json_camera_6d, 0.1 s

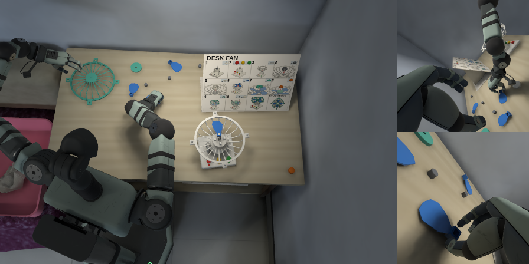R -193 -146 1722, 16 22 96, 38 -91 14, 15, tips 13 20 104, 12 58 105, 5 37 62, -9 34 56. L -496 -243 1431, 34 35 87, -94 11 33, 52, tips 12 -7 104, 20 -72 105, 5 -72 105, -8 -34 55. Base. Camera 1580, 5 -36 -93
{"right": {"position": [-0.193, -0.146, 1.722], "rotation": [-0.908, -0.347, 0.234, 0.385, -0.912, 0.143], "gripper": 0.015, "thumb": [0.013, 0.020, 0.104], "index": [0.012, 0.058, 0.105], "middle": [0.005, 0.037, 0.062], "ring": [-0.009, 0.034, 0.056]}, "left": {"position": [-0.496, -0.243, 1.431], "rotation": [-0.017, 0.932, -0.363, -0.939, 0.111, 0.327], "gripper": 0.052, "thumb": [0.012, -0.007, 0.104], "index": [0.020, -0.072, 0.105], "middle": [0.005, -0.072, 0.105], "ring": [-0.008, -0.034, 0.055]}, "base": [0.000, 0.000, 0.000]}

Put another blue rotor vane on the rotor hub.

{"right": {"position": [-0.192, -0.145, 1.726], "rotation": [-0.911, -0.343, 0.231, 0.380, -0.914, 0.144], "gripper": 0.010, "thumb": [0.013, 0.023, 0.104], "index": [0.013, 0.053, 0.105], "middle": [0.005, 0.036, 0.062], "ring": [-0.009, 0.034, 0.055]}, "left": {"position": [-0.496, -0.243, 1.430], "rotation": [-0.016, 0.932, -0.362, -0.939, 0.111, 0.327], "gripper": 0.052, "thumb": [0.012, -0.007, 0.104], "index": [0.020, -0.071, 0.105], "middle": [0.005, -0.071, 0.105], "ring": [-0.008, -0.034, 0.055]}, "base": [0.000, 0.000, 0.000]}
